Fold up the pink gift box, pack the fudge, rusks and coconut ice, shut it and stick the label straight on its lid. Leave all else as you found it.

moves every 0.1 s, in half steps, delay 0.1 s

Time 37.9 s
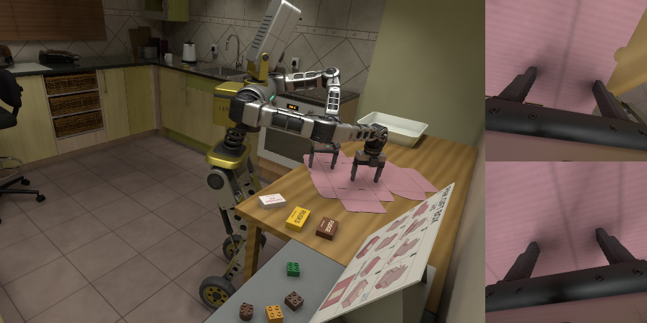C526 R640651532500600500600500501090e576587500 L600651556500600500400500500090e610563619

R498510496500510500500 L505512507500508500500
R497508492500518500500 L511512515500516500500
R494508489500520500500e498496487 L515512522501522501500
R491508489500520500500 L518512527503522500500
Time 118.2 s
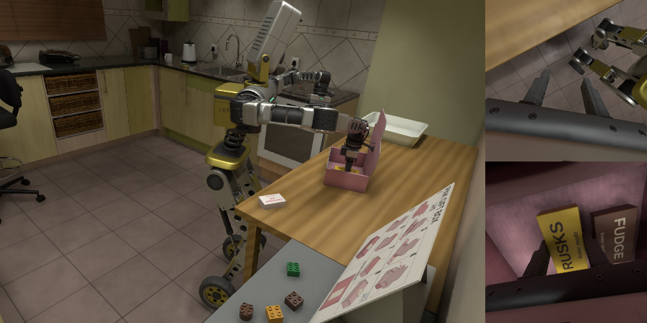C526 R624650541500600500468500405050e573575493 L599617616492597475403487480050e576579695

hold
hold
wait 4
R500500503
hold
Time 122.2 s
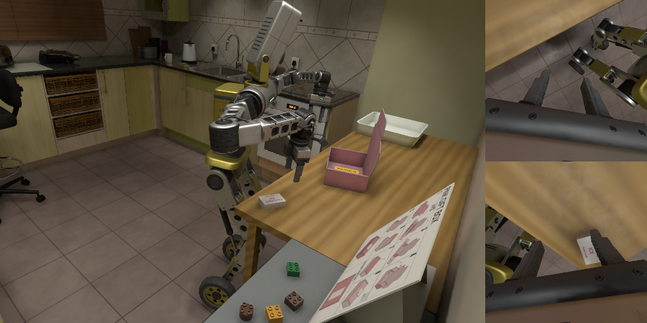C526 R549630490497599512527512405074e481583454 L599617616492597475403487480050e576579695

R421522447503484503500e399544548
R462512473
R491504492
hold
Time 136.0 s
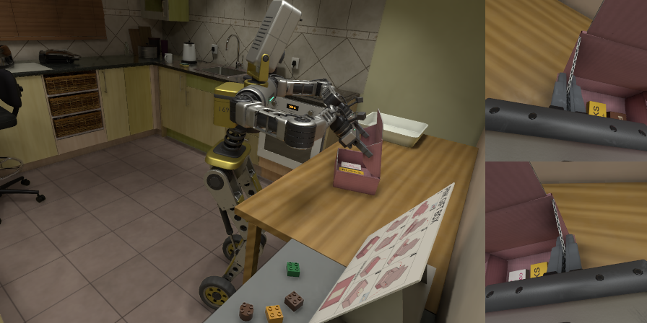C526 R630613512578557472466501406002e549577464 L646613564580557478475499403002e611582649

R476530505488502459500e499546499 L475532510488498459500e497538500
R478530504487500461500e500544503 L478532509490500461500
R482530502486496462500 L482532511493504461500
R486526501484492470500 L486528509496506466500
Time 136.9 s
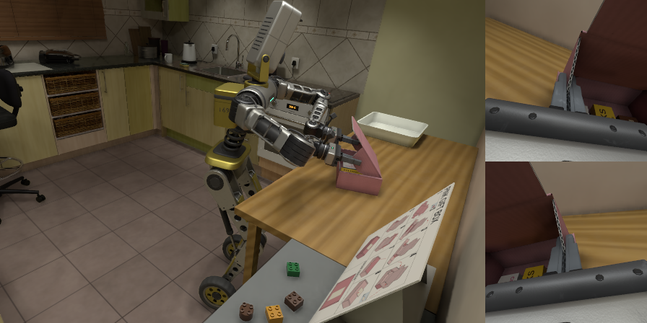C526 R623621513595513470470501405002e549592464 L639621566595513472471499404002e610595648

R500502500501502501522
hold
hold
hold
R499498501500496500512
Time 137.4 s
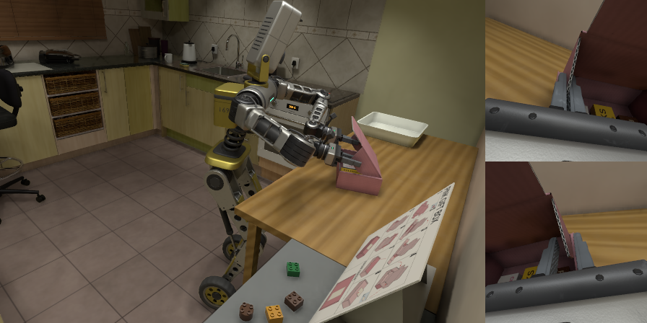C526 R623622513594514470469501405024e549592465 L639621566595513472471499404002e610595648

R488496508500476500500
R475496512500456500510e429472454
R462496509500446500500e400464446
R456494503500446500504
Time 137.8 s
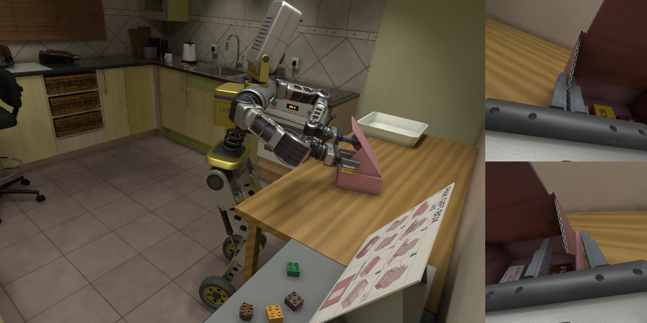C526 R620621515598514486486501401046e541589459 L639621566595513471471499404002e610595648

R447494492500448500500
R444494481500456503500
R458500472495478517500
R476508470489502533500e455462496 Le500502500
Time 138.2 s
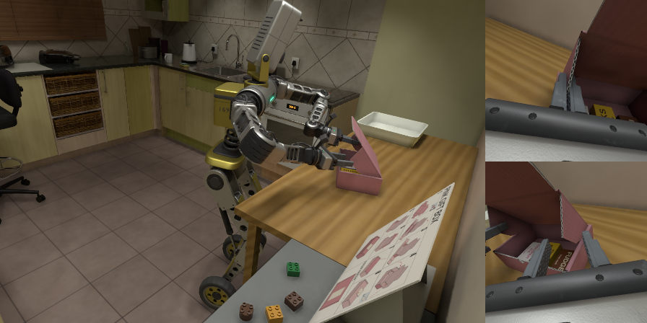C526 R609620513596514523523501403050e513584450 L639621566595513472471499404002e610595648

R486506471488512537500e487452502
R493500469488514540500e499450501
R499492469488514540500e512446505
R502488472486514539500e526436510
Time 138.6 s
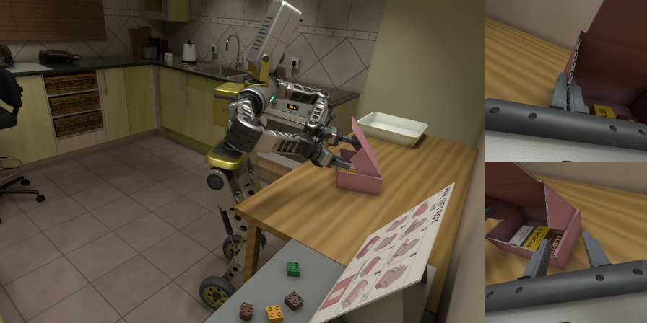C526 R605620506590541516518499402050e507575450 L639621566595513472471499404002e610595648

R509482473486516542500e540412518
R516474474485518546500e557406530
R521468474484520550500e567420537
R523464475483522555500e580438540
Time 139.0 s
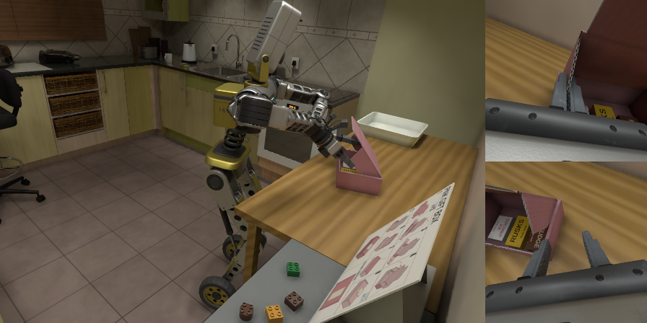C526 R607616500574567500508492401050e515558454 L639621566595513472471499404002e610595648

R526450483481510553503e577446546
R537424498481478539500
R546406515480452525503
R550406532480442519500 L500502500
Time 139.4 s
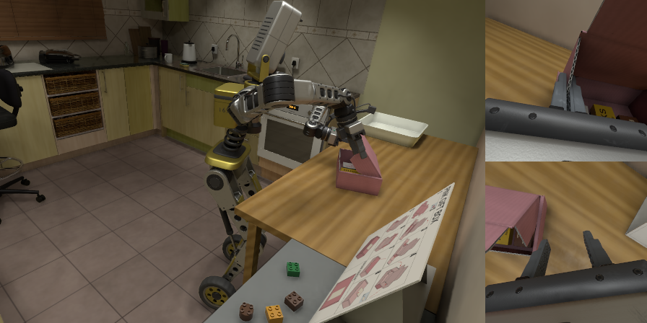C526 R614604496546588487511479403053e530546463 L639621566595513472471499404002e610595648

R548422554480440519503
R541452583480438519500e567472564
R532476605481440518503e570476572
R526490613481440518500e571486576
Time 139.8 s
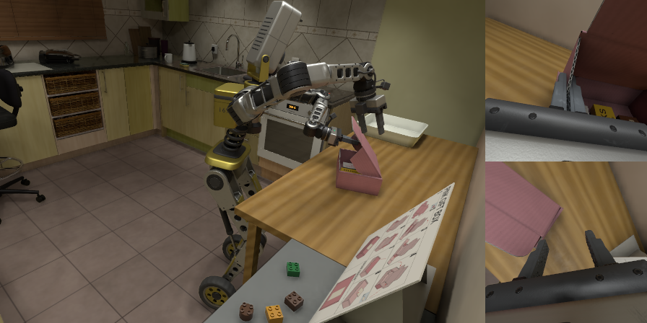C526 R624587508537592492555471422059e542539474 L639621566595513472472499404002e610595648

R525496612481440518503e570494583
R525496612481440518500e568500592
R517510597484450515500e555506580
R498544555490474508500
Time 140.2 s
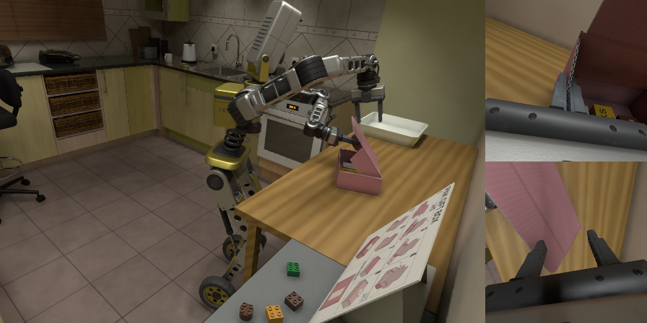C526 R629585533527596493587473459065e558537493 L639621566595513472472499404002e610595648

R484562518
R476556505
R476548505500500500500
R482552505
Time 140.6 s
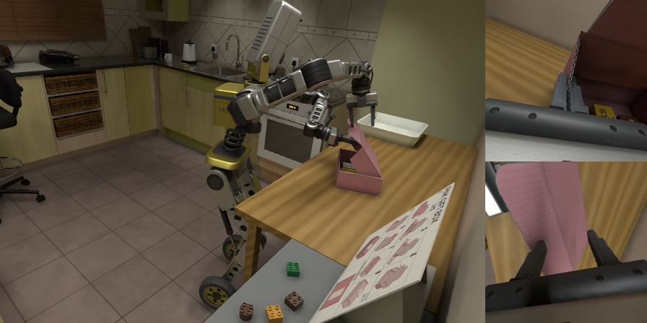C526 R627595541525597492592474470064e561540496 L639621566595512472471499404002e610595648

R487554502e502510491
R494552500e504512496
R501546499e508514497
R506536497e510514498
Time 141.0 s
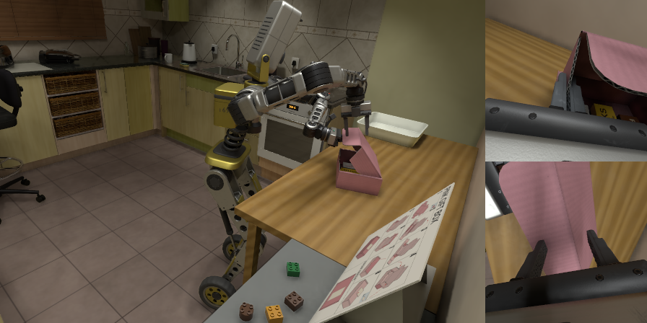C526 R625606542525597492592474470064e563543494 L639622566595512472471499404002e610595648

Re506508500
R496496499500500500500
R490478502
R494468500
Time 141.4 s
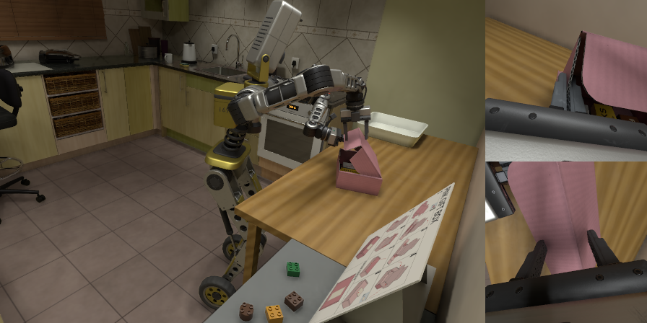C526 R625608542524597492592475471065e563544494 L639622566595513472471499404002e610595648

R499470499
R503482497
hold
R501500499
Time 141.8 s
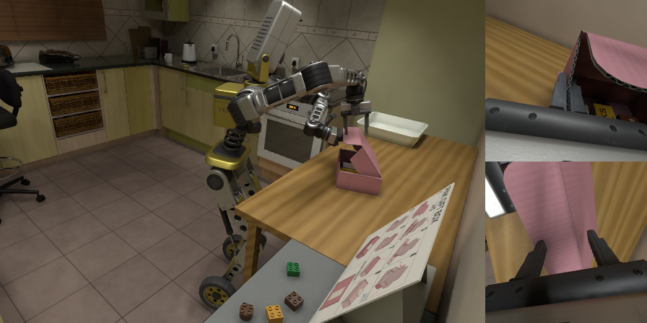C526 R624602542524597492592475471065e562542494 L639621566595514472471499404002e610595648

hold
L500502500499500499522
hold
hold
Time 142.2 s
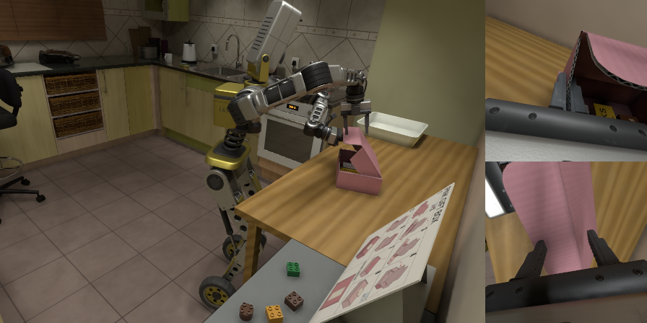C526 R624602542524597492592474470065e562542494 L639622566595514472471499404017e610595648

hold
L494500500500508500512
L482498502500530500500
L471496508500548500510e473466592
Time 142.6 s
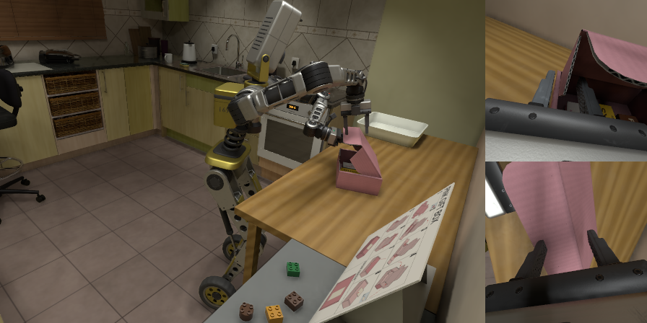C526 R624602542524597492592474470065e562542494 L639622566594514469469499405036e609595649

L464494516500554500500e459458607
L461494524500554500504
L462492539499552501500
L470496548505538507495
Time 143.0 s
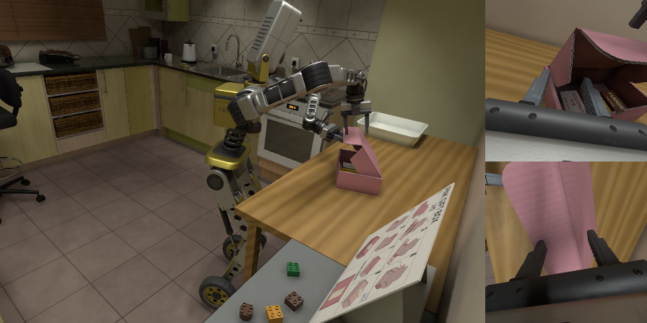C526 R624602542524597492592474470065e562542494 L632621570576513437436499423050e601588671

L488504549519510520500
L505508542532490530491
L519510536537484534500e500432497
L528514531537482534495
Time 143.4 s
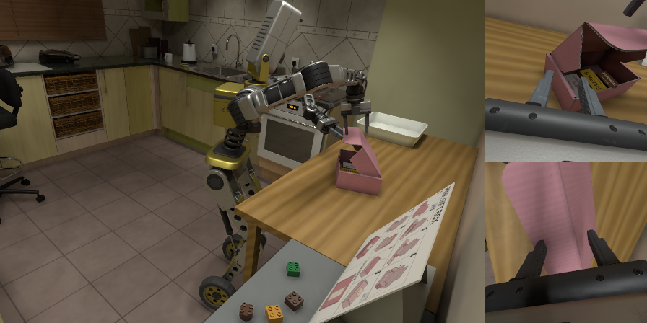C526 R624602542524597492592474470065e562542494 L629621580566531431428499431040e588580686

L538514524538480535500
L545512516541478538495e537432442
L549510509541478538500e542448430
L547512502540482536496e542456425
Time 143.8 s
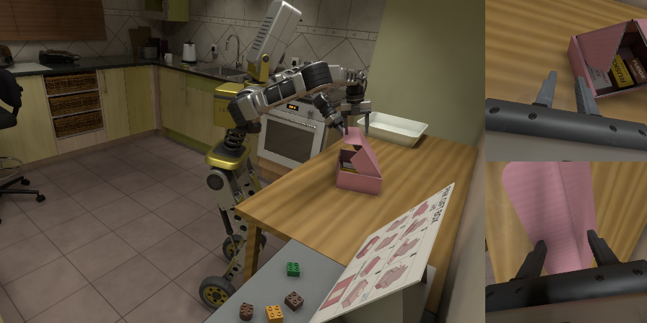C526 R624602542524597492592474470065e562542494 L637623586561565455439503421030e593564678

R497508500503500511500 L555510488531508528500
R496516502508500524500 L564508472521540519496
R494522503510500528500 L569508466512554514500
R494522503510500528500e520522513 L571506464509556511500e532532456
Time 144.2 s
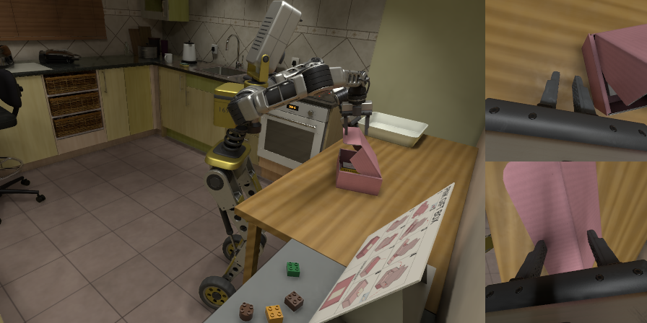C526 R624604542516599495594483470065e563544494 L649625583544585470432509427022e601558665

R494520503508500527500 L568506464510556509495e537550447
R494520503508500527500 L562510459510556509500e539550427
R494520503508500524500 L553510451510554509496e534542409
R496514502505500515500 L533510440510554509500e528534393
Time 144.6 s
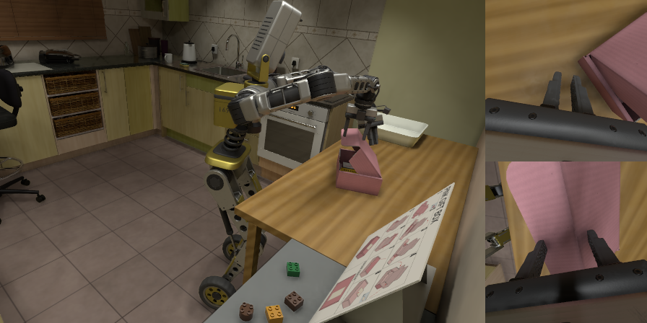C526 R622608543495600502595505469065e568549497 L663627574521590462408506461017e609567652

L514512434510554509496e519532379
L501512433509548508500e507530379
L490512437507540507500e496526385
L482514437507536507500e481524382
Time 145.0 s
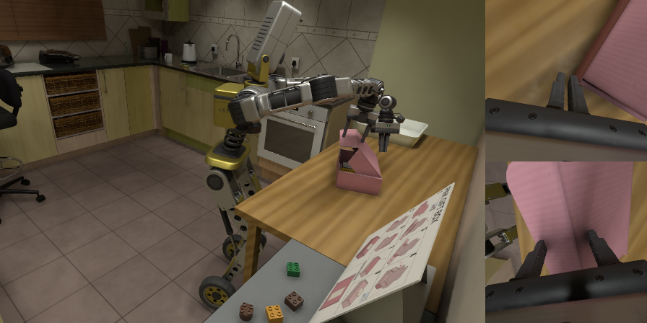C526 R622609543488599504595512470065e570552499 L667629560499594465400499500007e613574627

L471520428504524504500
L462526414501508501493
L466524428
L474518449
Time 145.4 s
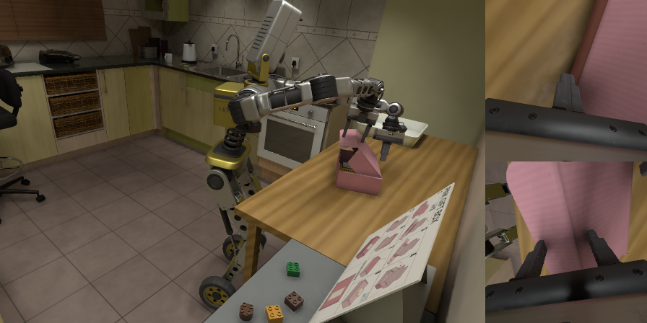C526 R622609543488599504595512470065e570551499 L660634544489594469402495518000e608579604

L486510474
L497504489
hold
hold
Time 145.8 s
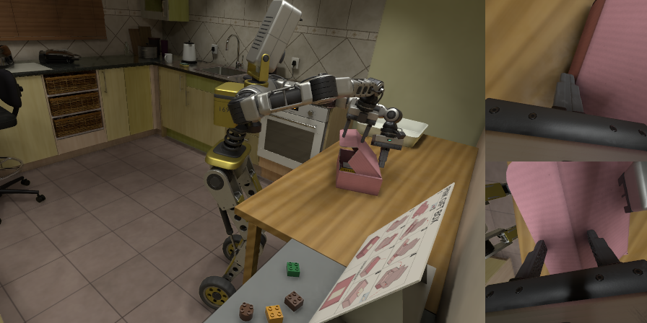C526 R622609543488599504595512470065e570551499 L656636537490595469402495518000e607581600

R500520500495498485500
R499540499489498468500
R503548497487498458500 L500500500
R511548494487500455500
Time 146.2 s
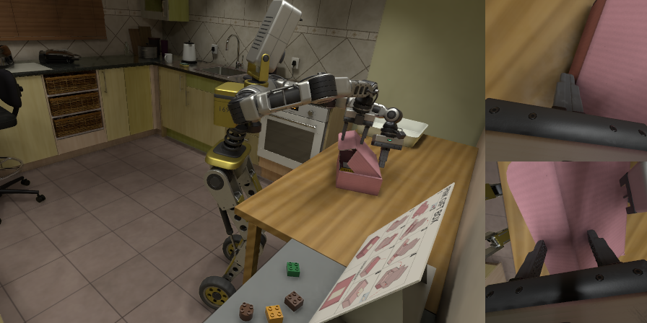C526 R621613543500600500596500471065e568550496 L656636537490595469402495518000e606581600

R518542492490500461500
R520532493490500469494
R514524494490500475500e495488509
R507518495492500476489e493486507
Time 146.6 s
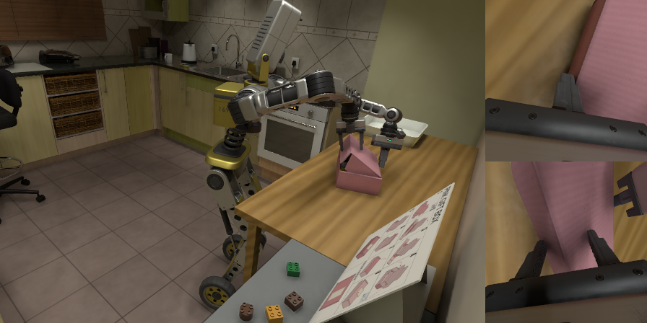C526 R624622542529595491591470472060e565547494 L656636537490595469402495518000e607581600

R503518497493500478500e496488507
R499522499495500482497e499490510
R497524500495500485500e502496510
R496522499495500490500
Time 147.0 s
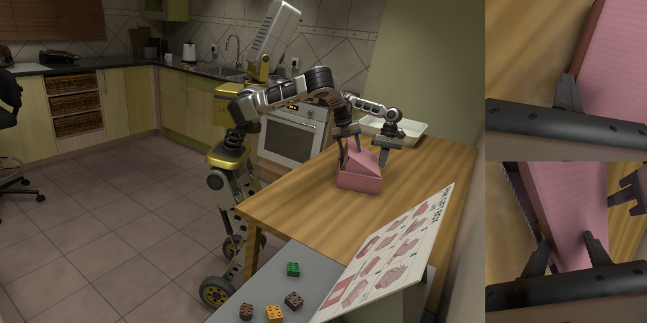C526 R624626542543589487585455474054e564545496 L656636537490595469402495518000e607581600

R497518500497500494500
R499512499500500500500 L502496504501500499500
R496506499505500518500 L513472528506504497500
R494500500510500534504 L524448557510506495500
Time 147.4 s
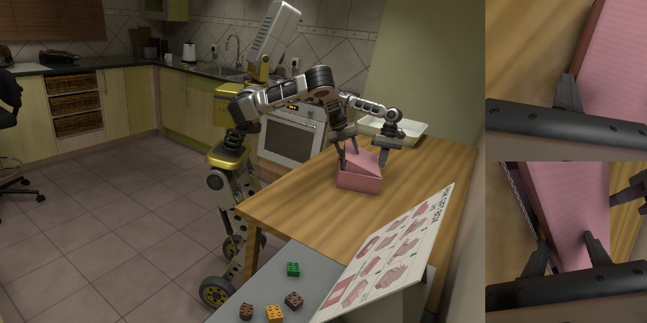C526 R623628542545588486584453475054e565546496 L656635538490595470402496518000e607579602

R492498500513500542500 L522448580510506495500e521452566
R490498502513500542505 L514464594513506495510
R489506503511500535500 L506474603513506495500
R489514503510500528503 L499478602511506497530
